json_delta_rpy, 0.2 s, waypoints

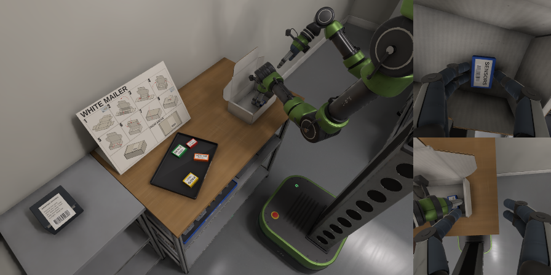R 492 -174 197, 37 2 -93, 3 -100 -1, 75, tips 0 -47 146, 12 46 147, -12 46 147. L 512 -39 23, 10 2 -99, 14 -99 -1, 43, tips 0 30 145, 12 -30 147, -12 -31 146. Base. Camera 93 851 929, 40 -46 -79, -75 -66 1

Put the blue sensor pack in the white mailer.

{"right": {"position": {"x": 0.1, "y": -0.2, "z": 0.4}, "thumb": {"thumb_x": 0.0, "thumb_y": -0.1, "thumb_z": -0.1}, "index": {"index_x": 0.0, "index_y": 0.5, "index_z": -0.2}, "middle": {"middle_x": 0.0, "middle_y": 0.4, "middle_z": 0.0}}, "left": {"position": {"x": -1.6, "y": 7.7, "z": 53.2}, "rotation": {"roll": -0.1, "pitch": -0.1, "yaw": 0.0}, "grip": 0.35, "thumb": {"thumb_x": 0.0, "thumb_y": 0.2, "thumb_z": 0.0}, "index": {"index_x": 0.0, "index_y": -0.1, "index_z": -0.1}, "middle": {"middle_x": 0.0, "middle_y": -1.0, "middle_z": 0.0}}}
